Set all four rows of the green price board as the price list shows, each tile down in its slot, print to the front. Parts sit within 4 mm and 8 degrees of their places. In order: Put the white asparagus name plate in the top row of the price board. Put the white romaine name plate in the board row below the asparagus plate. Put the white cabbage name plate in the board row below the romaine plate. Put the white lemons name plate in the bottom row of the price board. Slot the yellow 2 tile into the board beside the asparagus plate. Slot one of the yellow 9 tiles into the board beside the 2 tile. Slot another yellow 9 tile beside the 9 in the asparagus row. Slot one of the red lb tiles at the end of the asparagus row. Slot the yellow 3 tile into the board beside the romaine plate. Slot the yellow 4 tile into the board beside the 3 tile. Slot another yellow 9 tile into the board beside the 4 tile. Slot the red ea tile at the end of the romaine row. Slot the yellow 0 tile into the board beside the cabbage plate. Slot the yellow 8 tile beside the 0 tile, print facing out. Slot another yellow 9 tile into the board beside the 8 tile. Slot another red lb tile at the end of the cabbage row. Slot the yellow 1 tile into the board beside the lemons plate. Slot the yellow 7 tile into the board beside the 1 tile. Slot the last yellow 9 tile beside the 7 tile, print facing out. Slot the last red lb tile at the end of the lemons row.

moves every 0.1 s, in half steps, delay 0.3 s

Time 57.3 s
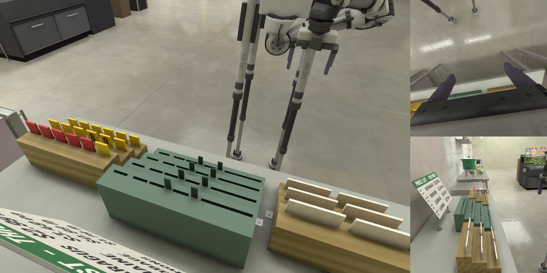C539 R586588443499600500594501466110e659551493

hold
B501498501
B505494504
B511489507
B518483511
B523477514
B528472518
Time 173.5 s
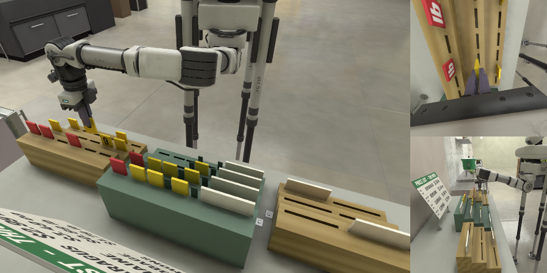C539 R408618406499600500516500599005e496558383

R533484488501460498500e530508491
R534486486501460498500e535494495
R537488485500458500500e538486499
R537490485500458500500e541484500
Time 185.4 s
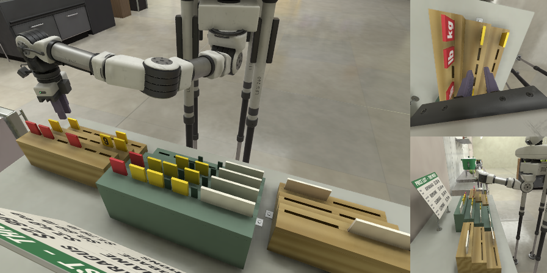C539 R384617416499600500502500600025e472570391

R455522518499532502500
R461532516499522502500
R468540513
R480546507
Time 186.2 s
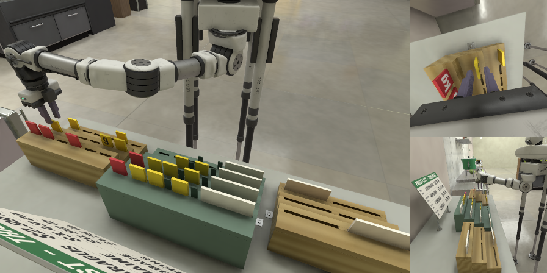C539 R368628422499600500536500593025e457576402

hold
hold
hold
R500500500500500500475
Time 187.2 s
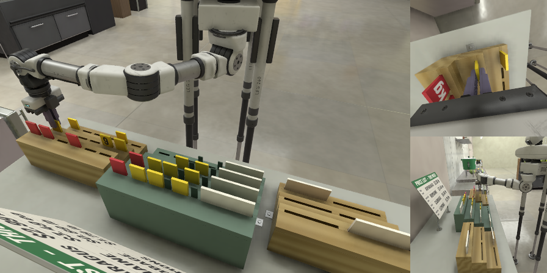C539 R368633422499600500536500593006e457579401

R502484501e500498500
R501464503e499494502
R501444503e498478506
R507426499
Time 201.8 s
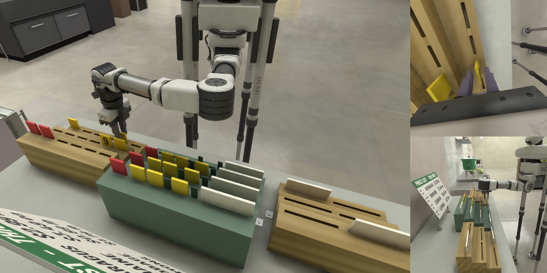C539 R426642419499600501536500593025e507578377

hold
R500500500500500500475
hold
hold
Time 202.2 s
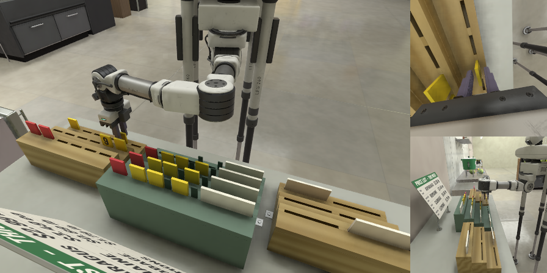C539 R426643418499600501536500593025e507578377

hold
hold
hold
hold
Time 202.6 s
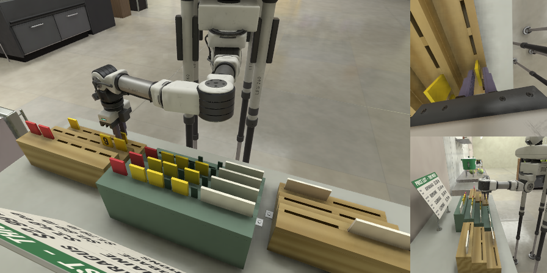C539 R426643418499600501536500593013e507578377

R500494500
R500484500
R500464500
R500444500
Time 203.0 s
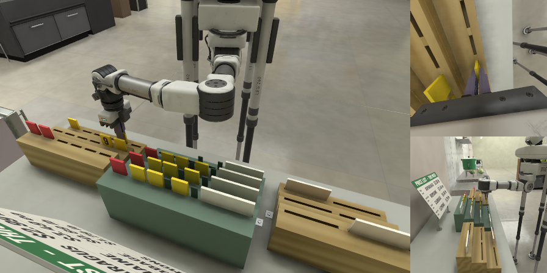C539 R426643418499600501536500593005e507578377

R507430499
R519424495
R544432484
R569446471
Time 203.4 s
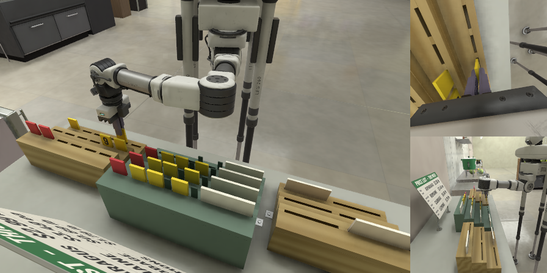C539 R426634418499600501536500593005e508572377

R592464463
R603478459e618508503
R607490459
R607496459
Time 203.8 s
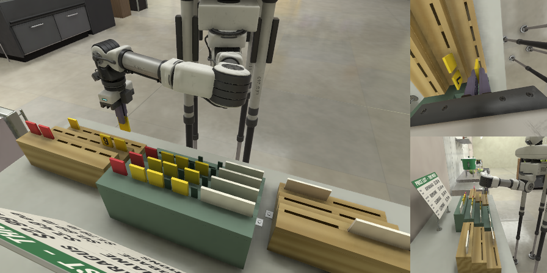C539 R436622414499600500536500593005e523567378

R608500457
R608500457
R608502457
R607500459
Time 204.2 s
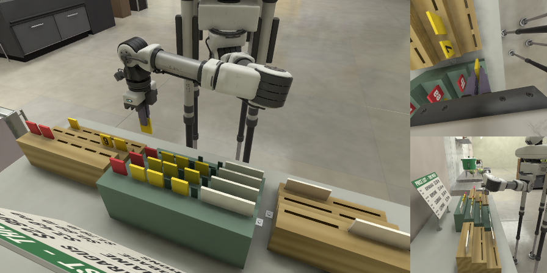C539 R458619406498600500536500593005e548571382

R607502459e616498574
R607506459e608494582
R604516460
R596528463
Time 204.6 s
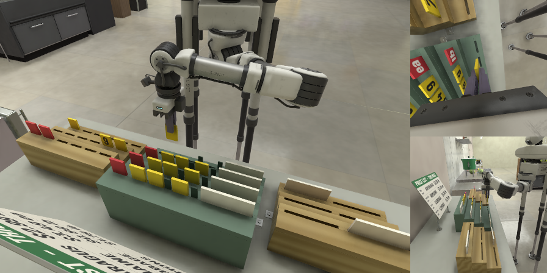C539 R477619399498600500536500593005e567575390

R574544471
R547556483
R521560492
R508556497
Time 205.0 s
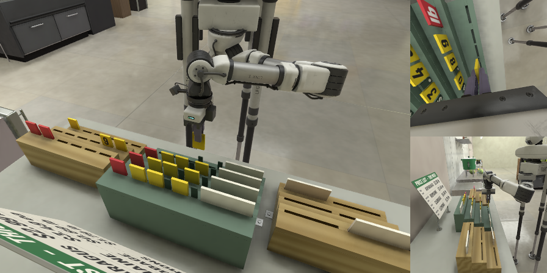C539 R498623390498600500536500593005e587578406

R501540498
R500522500
R500508500
hold
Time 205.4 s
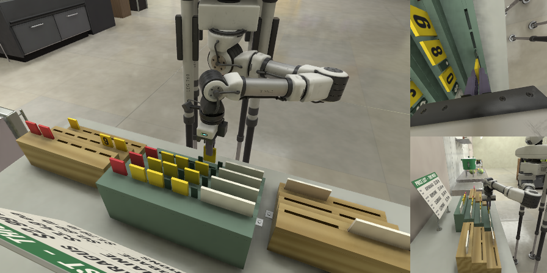C539 R504634388498600500536500593005e592585412

hold
hold
hold
R498500499
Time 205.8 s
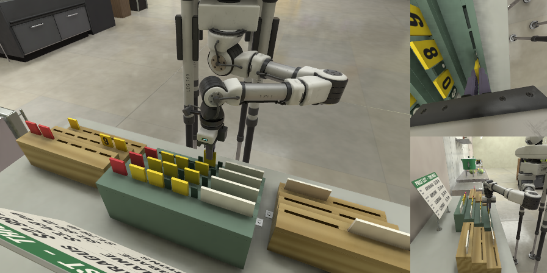C539 R504637388498600500536501593005e592586412

R498506499
R500514500
R500520500
R500522500
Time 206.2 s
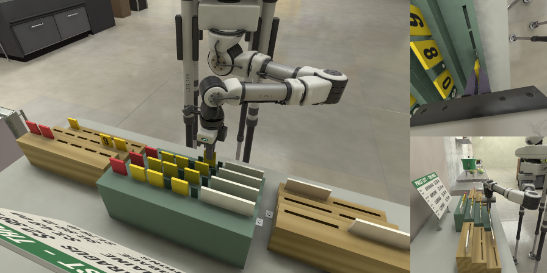C539 R504637388498600500536500593005e592586412

R500522500
R500520500
R500512500
hold
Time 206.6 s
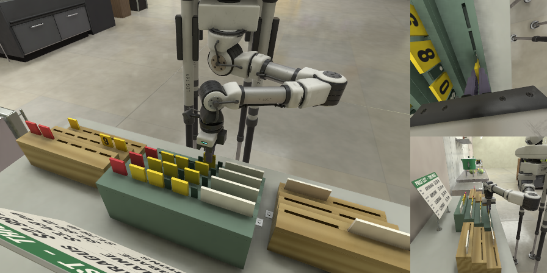C539 R504640388498600500536500593005e592588412

R500504500
hold
hold
R500504500501500498520
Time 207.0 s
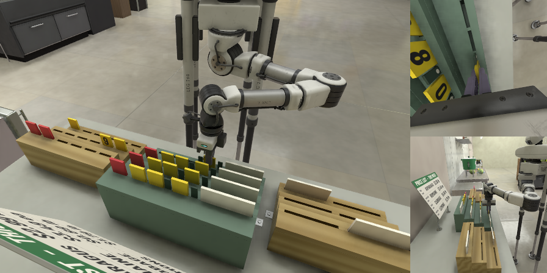C539 R504643388498600500536501593005e592589412

hold
hold
hold
hold
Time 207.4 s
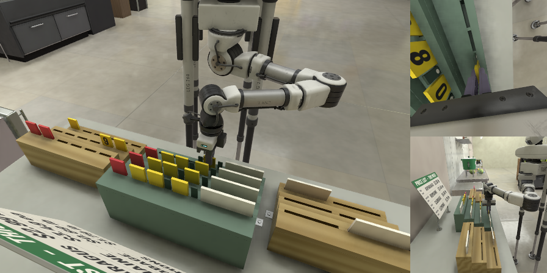C539 R504643388499600500536500593005e592589412

hold
R500494500
R500486500
R497470501
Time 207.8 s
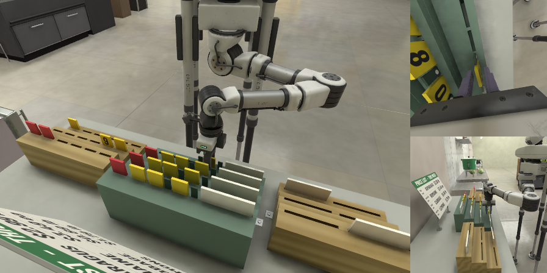C539 R504643388499600500536500593025e592589412

R490450502
R472436503
R443434506
R415442509
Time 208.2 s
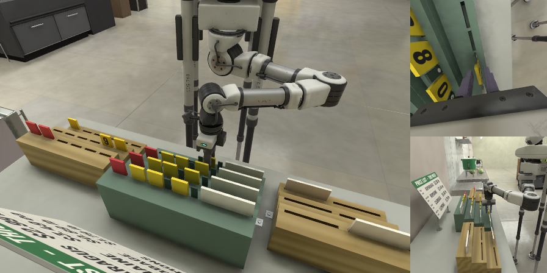C539 R504640388499600500536500593025e592587411

R397454512499500502500
R389468515e401472422
R386476516e392478427
R387482514
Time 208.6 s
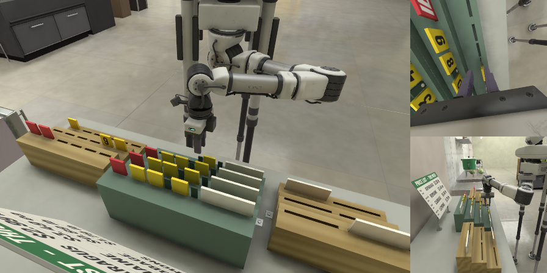C539 R494628389499600500536500593025e583579402

R385484514
R385484514
R384486515
R389494515
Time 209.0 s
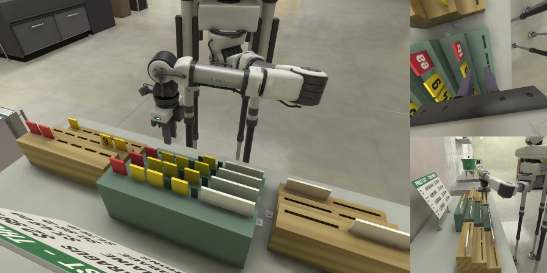C539 R471622392499600500536500593025e561573387

R392506514
R406520512
R431540509
R458550506
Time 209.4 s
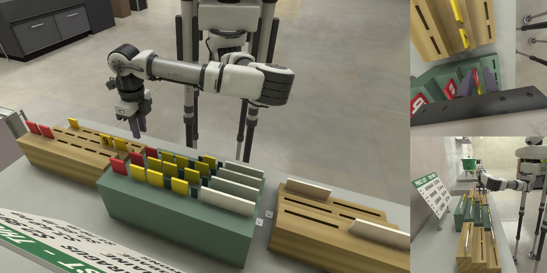C539 R448620395499600500536500593025e537568379

R482554501
R496544500
R500528500
hold
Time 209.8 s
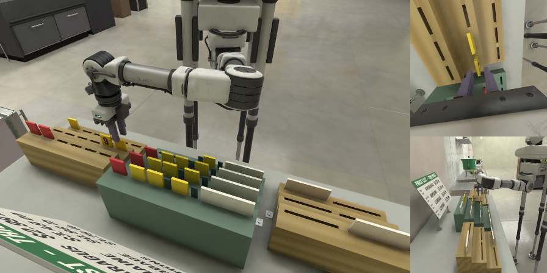C539 R433626397499600500536500593025e521570377

R501502498
hold
hold
hold
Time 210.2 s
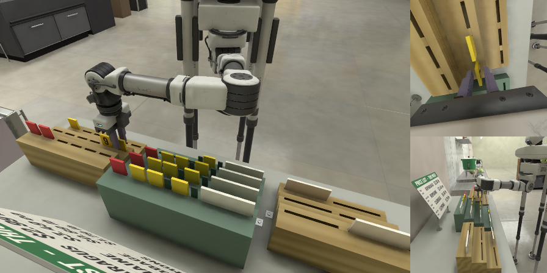C539 R432633397499600500536500593025e521573377

R500500500502502501475
hold
R500500500500500500500
hold
hold
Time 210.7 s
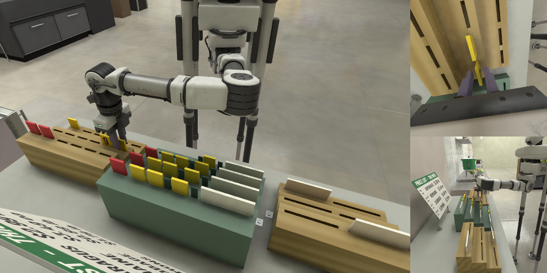C539 R432633397499600500536500593025e521573377

hold
hold
hold
R500496500
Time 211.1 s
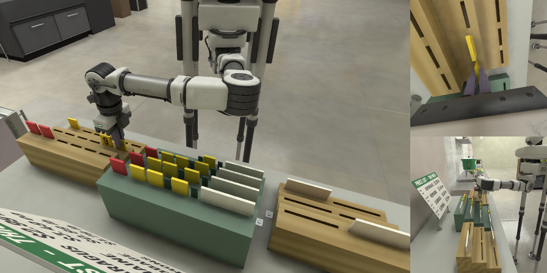C539 R432633397499600501536500593005e521573377

R500488500
R500472500
R500450500
R506434501e505476504
R515428500
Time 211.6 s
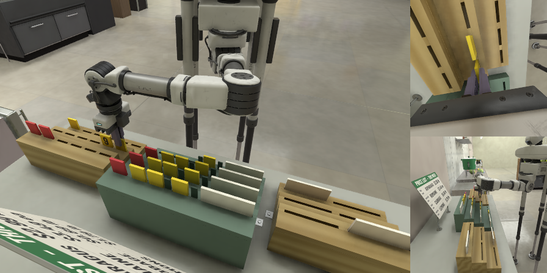C539 R432631397499600500536500593005e521573377

R533436499
R562452498
R587472494
R603492492
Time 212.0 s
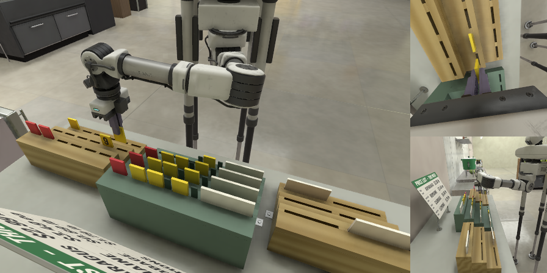C539 R434618397498600500536500593005e522568378

R610506493
R612514494
R612520494
R610526493
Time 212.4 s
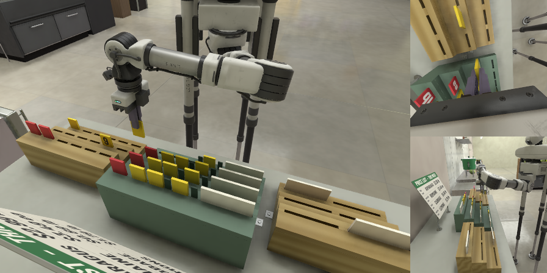C539 R452613396498600500536500593005e538566380

R605532493
R598542494501500498500e594544554
R580554495e577550549
R554564497
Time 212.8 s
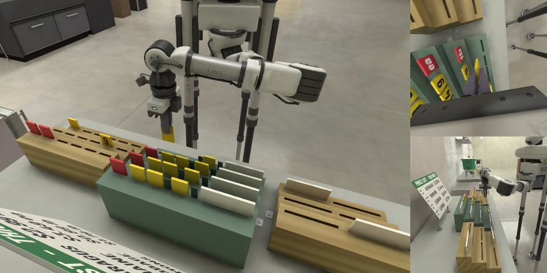C539 R475618395498600500536500593005e562571388

R528564497
R510558498
R500542500
R500524500
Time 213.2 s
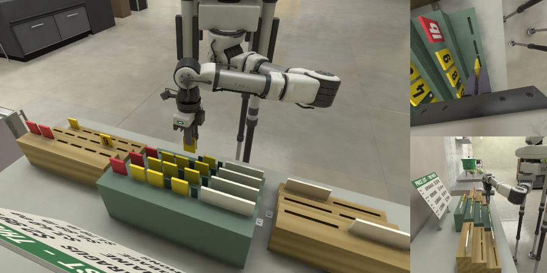C539 R489629394499600501536500593005e578581398

R500510500
hold
hold
hold
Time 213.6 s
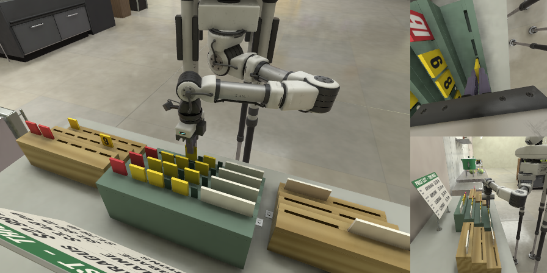C539 R489636394499600501536500593005e580585399

R500506500
R500514500
R500520500
R500522500
R500522500
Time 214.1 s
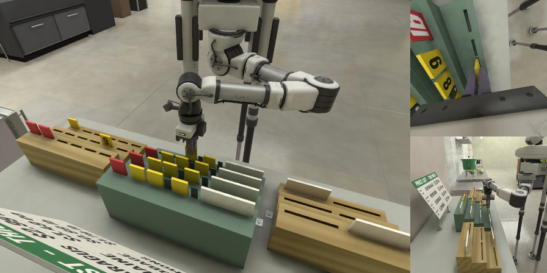C539 R489638394499600500536500593005e580586399

R500522500
hold
R500504500
hold
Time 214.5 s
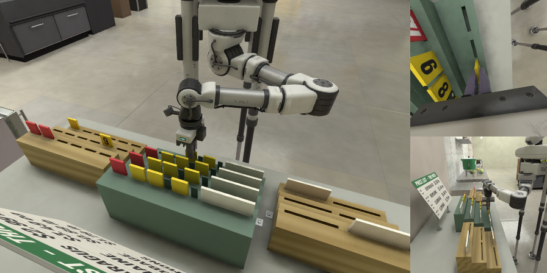C539 R489642394499600501536500593005e580588399

hold
R500504500500500500520
hold
hold
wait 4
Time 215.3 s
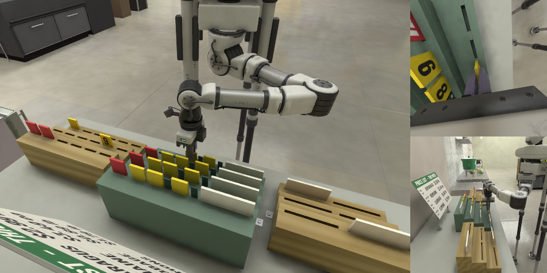C539 R489642394498600500536500593005e580588399

hold
R500494500
R500486500
R496470500
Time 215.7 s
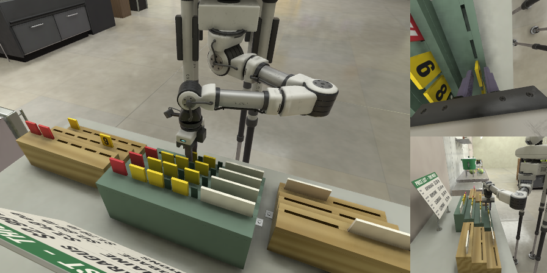C539 R489643394498600501536500593025e580588399

R491450501
R472436503
R442434508
R415442511
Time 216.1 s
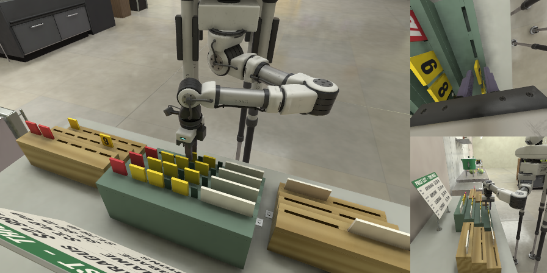C539 R489639394498600500536500593025e579585398

R399456511e394468437
R392468512
R390476513
R388482513
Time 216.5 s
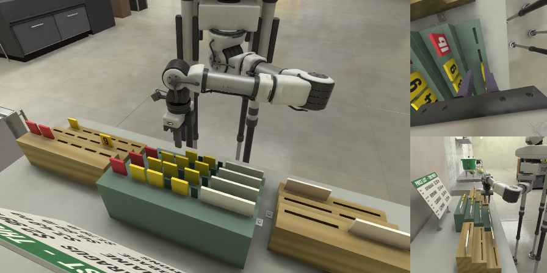C539 R479627395499600500536500593025e569578391

R387484514
R387486514
R390488513
R392496512
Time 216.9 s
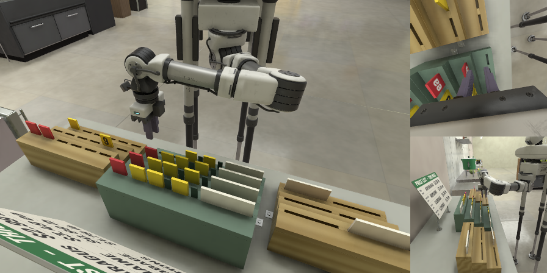C539 R457622398499600501536500593025e545573380

R394508513e396502499
R410524511e415516500
R436542507
R464552502
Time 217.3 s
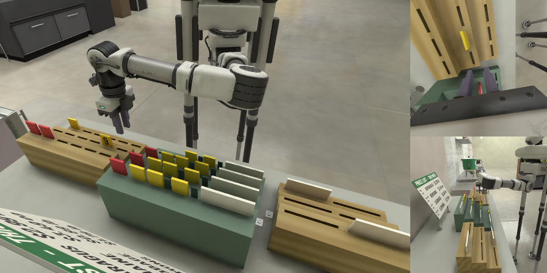C539 R434620400500600501536500593025e521569377

R487552501
R497540501
R501524498
R500510500
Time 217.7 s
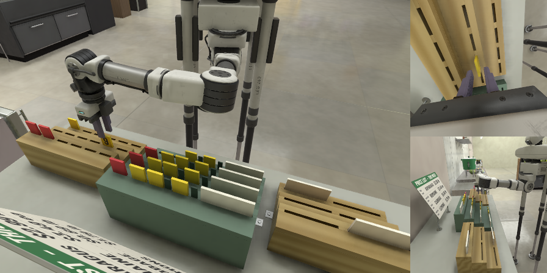C539 R420627402499600501536500593025e507573378

R500504500
hold
hold
hold
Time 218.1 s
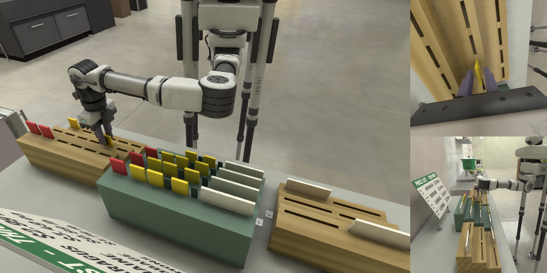C539 R419633402499600501536500593025e507575377

R500500500500500500475
hold
hold
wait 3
R500494500
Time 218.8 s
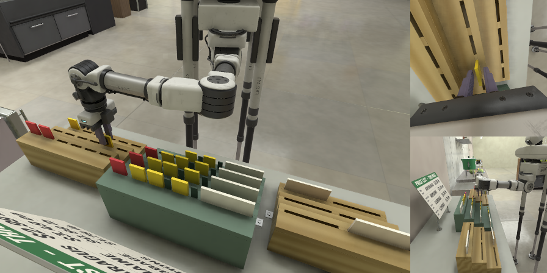C539 R419633402499600500536500593015e507576377

R500484500
R500472500
R500464500
R500460500500494500500
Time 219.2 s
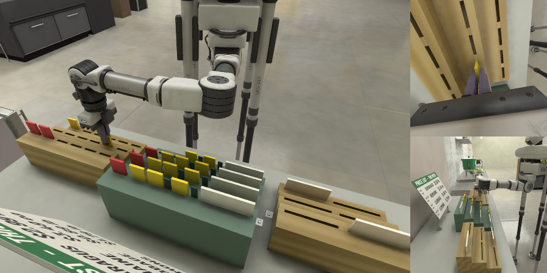C539 R420632402499600501536500593005e507575377

R500462500500484500500
R502464501502474501500
R503466499500466500500
R507468499500460500500
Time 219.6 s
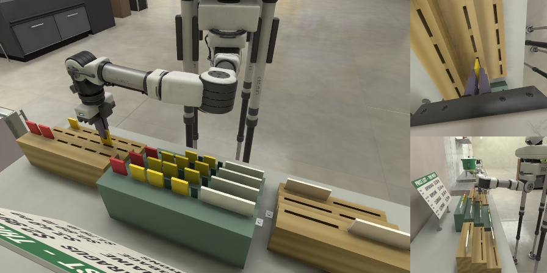C539 R419626402499600500535500594005e507572378

R513470501500458500500
R520474500500458500500
R525478498501460498500
R529484497503460499500
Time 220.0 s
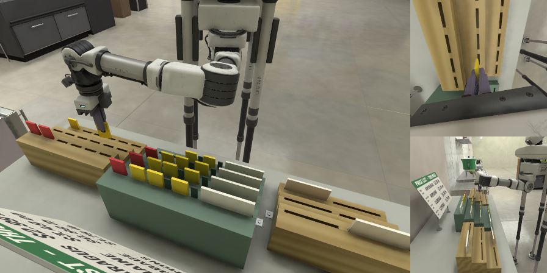C539 R420619402499600500513500599005e508567378

R531488498500458500500
R532492496500458500500
R531492498500458500500
R531496498500460500500
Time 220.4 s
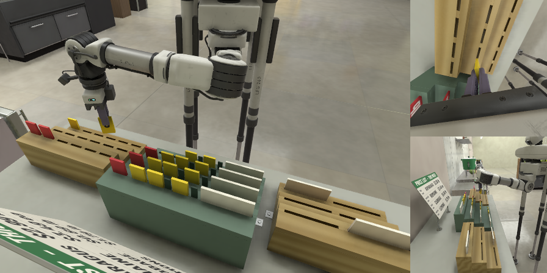C539 R425614402499600501484499599005e513563379

R534498497500460500500
R534500497501458498500e534496502
R534500497503458499500e536496502
R534502497500458500500
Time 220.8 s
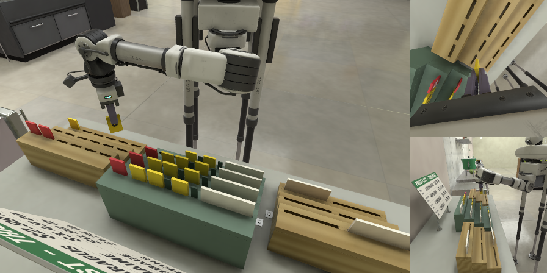C539 R431613401499600500455499589005e520560380

R534502497500460500500
R533502499500460500500
R532504496501460498500
R532504496500458500500
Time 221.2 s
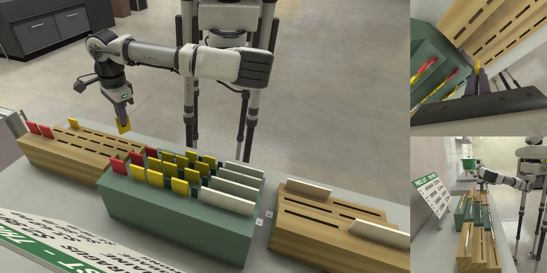C539 R438613400499600501431499572005e527558381

R534506497500458500500e536498507
R534506497500458500500e533522499
R534506497501460498500e529526497
R532506496500460500500
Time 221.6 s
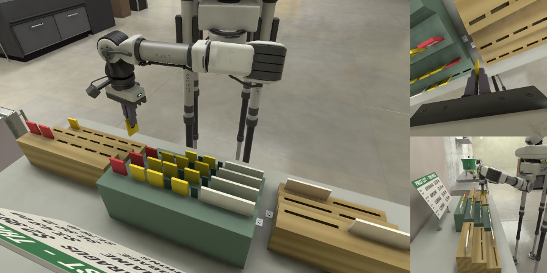C539 R445614400499600501413499550005e534555382

R533504499500458500500
R533506499500458500500
R531506498500458500500
R532508496501460498500
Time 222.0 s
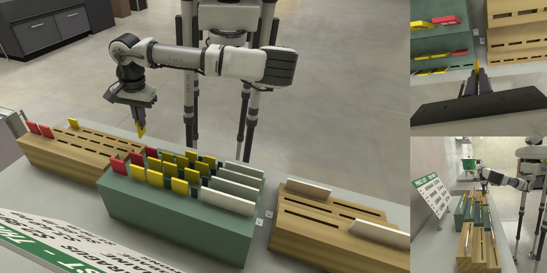C539 R452615400499600501403499522005e541558383

R534506497501460498500
R532508496500458500500e535496515
R531508498500458500500e534518506
R531510498500460500500e534532502
